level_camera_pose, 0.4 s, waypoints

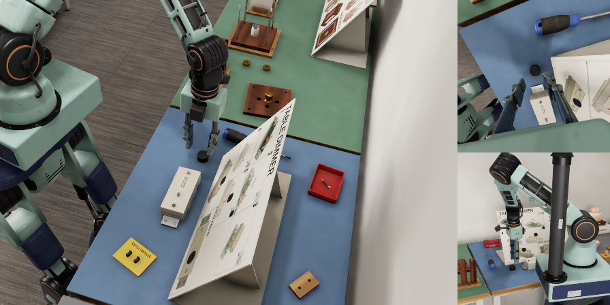R -13 830 743, -3 100 0, 95 3 -31, 46. Base. Camera 1750, 6 76 65, 100 -7 0
R497708436497600500595503469046 B500500500

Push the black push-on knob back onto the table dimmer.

R499710438498600500595502469046
